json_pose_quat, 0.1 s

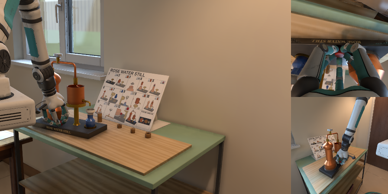R 404 318 61, 29 11 -95, 44 87 24, 22, tips 0 -18 146, 17 -6 145, 10 16 146, -12 16 147, -18 -6 146. Base. Camera -105 -936 492, 62 75 -23, 78 -63 3
{"arm": {"position": [0.404, 0.318, 0.061], "rotation": [0.128, 0.242, 0.958, 0.091], "gripper": 0.022, "thumb": [0.000, -0.018, 0.146], "index": [0.017, -0.006, 0.145], "middle": [0.010, 0.016, 0.146], "ring": [-0.012, 0.016, 0.147], "little": [-0.018, -0.006, 0.146]}, "base": [0.000, 0.000, 0.000]}

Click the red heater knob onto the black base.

{"arm": {"position": [0.405, 0.319, 0.061], "rotation": [0.125, 0.242, 0.958, 0.089], "gripper": 0.007, "thumb": [0.000, -0.008, 0.141], "index": [0.004, -0.001, 0.137], "middle": [0.001, 0.001, 0.137], "ring": [-0.001, 0.001, 0.137], "little": [-0.001, 0.000, 0.137]}}
